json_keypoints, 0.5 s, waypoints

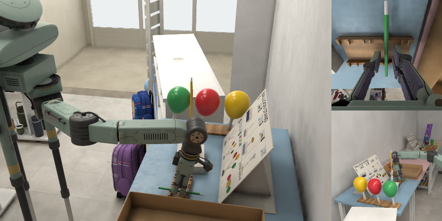R 818 -141 38, -21 -2 -98, 5 -100 1, 24. Base. Camera 1059 -1065 877, -26 84 -48, 96 29 -2
{"arm": {"points": [842.5, -139.2, 155.4, 816.6, -119.0, 37.9, 818.8, -163.4, 38.2]}, "base": [0.0, 0.0, 0.000]}

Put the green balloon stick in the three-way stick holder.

{"arm": {"points": [839.9, -139.8, 144.9, 814.8, -131.4, 27.4, 815.8, -151.9, 27.5]}}
